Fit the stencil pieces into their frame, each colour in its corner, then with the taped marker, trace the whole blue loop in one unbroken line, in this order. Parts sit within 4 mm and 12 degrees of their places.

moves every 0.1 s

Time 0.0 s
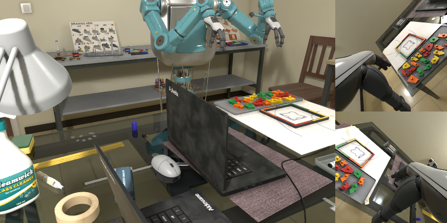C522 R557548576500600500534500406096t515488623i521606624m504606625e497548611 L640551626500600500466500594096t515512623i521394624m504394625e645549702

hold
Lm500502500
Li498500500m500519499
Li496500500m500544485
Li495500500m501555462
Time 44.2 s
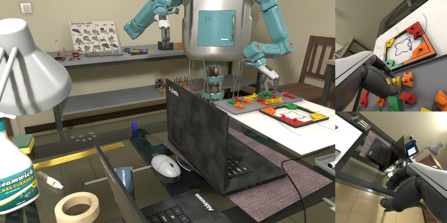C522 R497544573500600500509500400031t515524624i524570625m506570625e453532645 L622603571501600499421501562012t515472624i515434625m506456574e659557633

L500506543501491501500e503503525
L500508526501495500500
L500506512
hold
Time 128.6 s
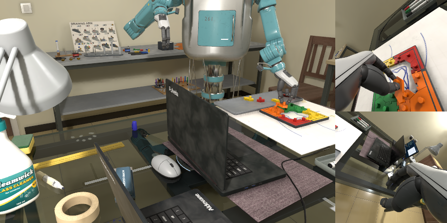C522 R497544573500600500509500400031t515524624i524570625m506570625e453532645 L628601531499600500422499562001t515466625i516443626m507456571e643556615

L495509478500475499500e467485467
L497513487500486499500e481489480
L499514496e491496493
L500510500
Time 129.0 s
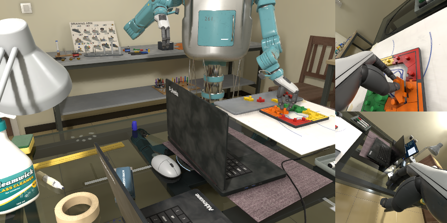C522 R497544573500600500509500400031t515524624i524570625m506570625e453532645 L627606526500600501412500548001t515466625i516443626m507456571e634552606

hold
hold
hold
L500500500500499502500
L501501500501498504500
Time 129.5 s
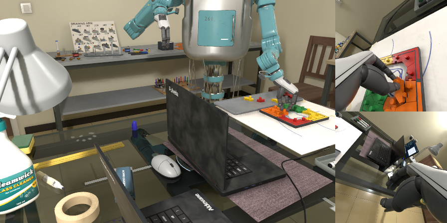C522 R497544573500600500509500400031t515524624i524570625m506570625e453532645 L627607526498600501412498547001t515466625i516443626m507456571e633552606

L501503500
L501504500
L500505500500499500500
L500505501500498500500
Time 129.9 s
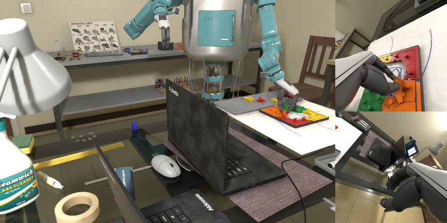C522 R497544573500600500509500400031t515524624i524570625m506570625e453532645 L627609526497600501411496545001t515466625i516443626m507456571e633552606

L500504500500498500500
L500504500500498500500
L500502500500498500500
hold
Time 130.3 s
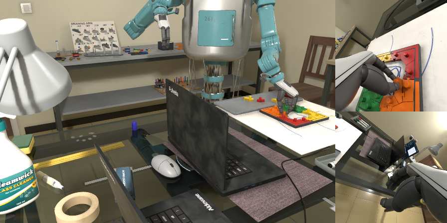C522 R497544573500600500509500400031t515524624i524570625m506570625e453532645 L627610526496600501410496543001t515466625i516443626m507456571e632551605

hold
Lt501497499i500502499
Lt500499500i500501500
L500499500t500501500i500499500
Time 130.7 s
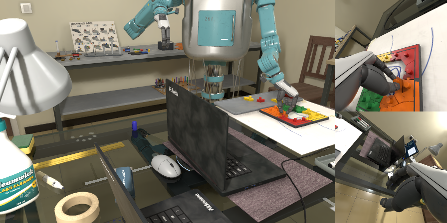C522 R497544573500600500509500400031t515524624i524570625m506570625e453532645 L627610526496600501410496543002t515466625i516442626m507456571e632551605

L500497500t500502500i500499500
L500492500t500502500i500498500
L500488501500501500500t500503500i500497500
L499488508500506500500t500505500i499494500m500500501e513504508
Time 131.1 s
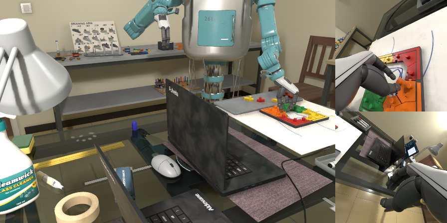C522 R497544573500600500509500400031t515524624i524570625m506570625e453532645 L627606527496600501410496544006t515469625i516440626m507456571e633552605

L496490516500513500500i499494500m500500502e522509517
L494494524500523500500
L492498528500531501500m499500502
L492500529500536501500
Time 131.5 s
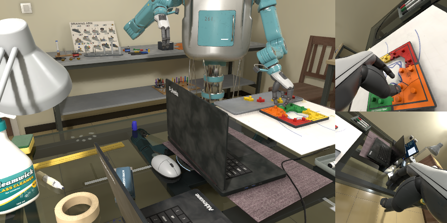C522 R497544573500600500509500400031t515524624i524570625m506570625e453532645 L624604537497600502432496573012t515473625i515435626m506456573e644556616

L492500529500538500500
L493500527499538500500m500500501e545493525
L493500525499537501500e545487519
L494500525500537501500
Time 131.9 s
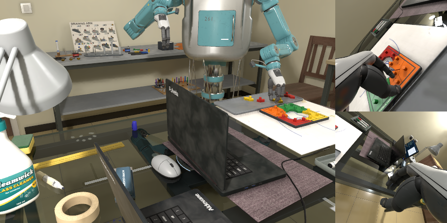C522 R497544573500600500509500400031t515524624i524570625m506570625e453532645 L621604548498600502480498598012t515473625i515434626m506456574e662554627

L494500525500538501500t501499500
L493501525499538501500
L493500525499538501500
L493500526499538500500
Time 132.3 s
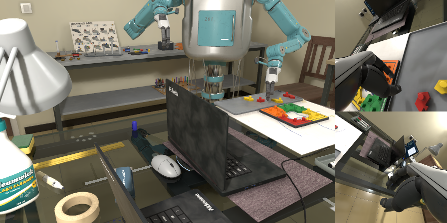C522 R497544573500600500509500400031t515524624i524570625m506570625e453532645 L618604559500600501535499594011t515472625i515434626m506456574e678545631

L494501527499537500500
L494501527499533500500
L495501524500528500500
L496502517500520501500
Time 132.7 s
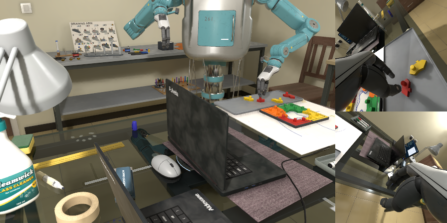C522 R497544573500600500509500400031t515524624i524570625m506570625e453532645 L616604570501600500573499569011t515472625i515434626m506456574e687534628

L497504511500512501500
L499503505500506500500
L500501501
hold
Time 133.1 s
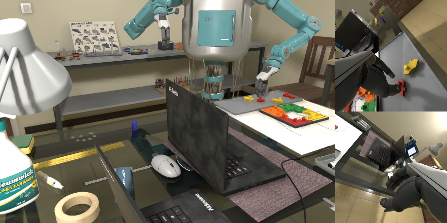C522 R497544573500600500509500400031t515524624i524570625m506570625e453532645 L615605572500600500578500563011t515472625i515434626m506456574e688532627

hold
L500505499t500494500i501506500
L500510500
L500510500t499494500i500507500
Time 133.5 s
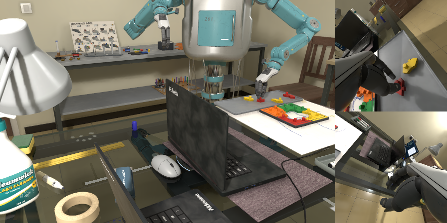C522 R497544573500600500509500400031t515524624i524570625m506570625e453532645 L615608572500600500578500563004t516467625i516439626m506456574e688533627

L500507500t499495500i500507500
L500504500t500495500i501507500
Lt501497499i501504499
Li501504498m500500498
